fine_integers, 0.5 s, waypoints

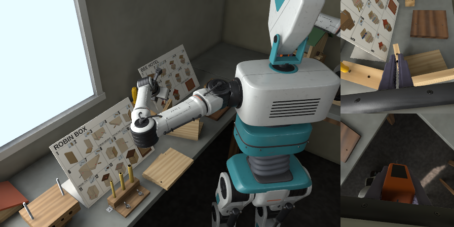R 438 -203 336, -1 0 -100, -23 -97 0, 42. L 375 414 204, 63 -34 -70, -48 -88 0, 6. Base. Camera -776 497 985, 79 -8 -61, -10 -99 -1
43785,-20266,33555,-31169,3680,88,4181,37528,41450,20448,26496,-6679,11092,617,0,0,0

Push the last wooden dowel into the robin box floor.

43774,-20259,33655,-31172,3677,82,3195,40051,40173,19508,26546,-6709,11035,0,2,-9,1
